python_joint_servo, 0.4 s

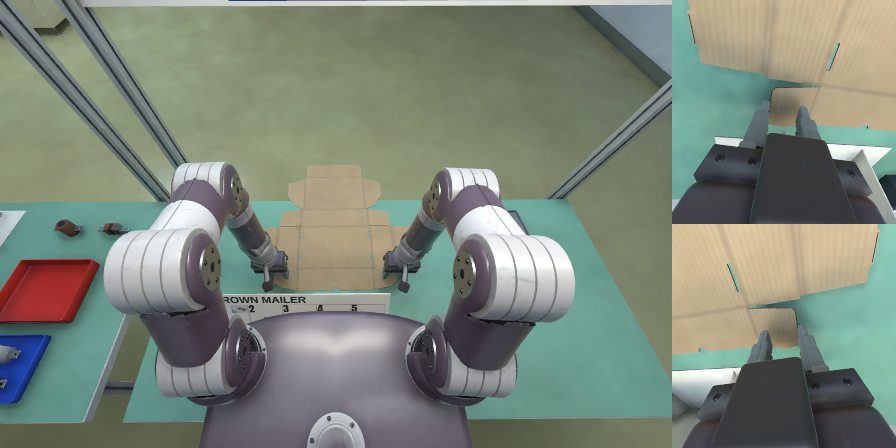R joints 3 23 74 77 49 8 -53, 339 -181 45, 1 10 -99, 2 -99 -10, 39. L joints 4 27 68 81 56 7 -59, 338 184 45, 0 -10 -99, 1 -99 10, 39. Torso joints 879. Base. Head 0 58. Camera 10 0 880, 53 0 -85, 0 -100 0
right.servo_j([0.053, 0.402, 1.294, 1.348, 0.855, 0.133, -0.918])
right.gripper.move(0.039)
left.servo_j([0.064, 0.466, 1.195, 1.417, 0.973, 0.122, -1.023])
left.gripper.move(0.039)
torso.move(0.879)
base.move(0.000, 0.000, 0.000)
head.move(0.001, 1.013)

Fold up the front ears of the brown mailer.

right.servo_j([0.060, 0.240, 1.380, 1.339, 0.919, 0.306, -0.972])
right.gripper.move(0.036)
left.servo_j([0.068, 0.322, 1.255, 1.428, 1.012, 0.291, -1.050])
left.gripper.move(0.036)
torso.move(0.878)
head.move(0.001, 1.011)
